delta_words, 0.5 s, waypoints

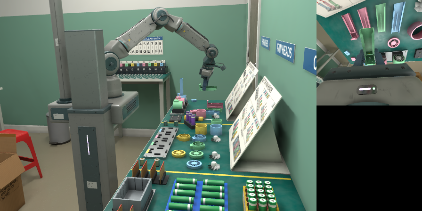R 266 348 1786, -12 96 23, -37 17 -91, 30. Base. Camera 1285, -1 24 97, 100 4 0

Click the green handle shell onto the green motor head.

R left 65 up 4 near 22 tipnear 1 cw 15 tipright 29 close 30 B500500500
